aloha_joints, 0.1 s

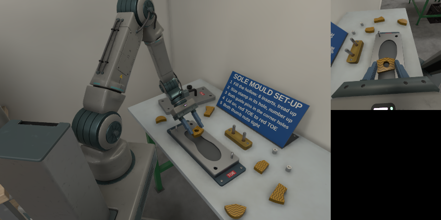R joints 15 42 -5 123 -55 51 -18, 333 -264 88, -49 -56 -67, -74 67 -1, 50. Torso joints 582. Base. Camera -366 -315 711, 78 20 -59, 18 -98 -9
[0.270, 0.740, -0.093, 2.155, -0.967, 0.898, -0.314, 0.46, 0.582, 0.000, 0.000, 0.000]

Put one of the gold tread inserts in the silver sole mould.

[0.299, 0.791, -0.107, 2.126, -0.949, 0.880, -0.298, 0.40, 0.583, 0.000, 0.000, 0.000]
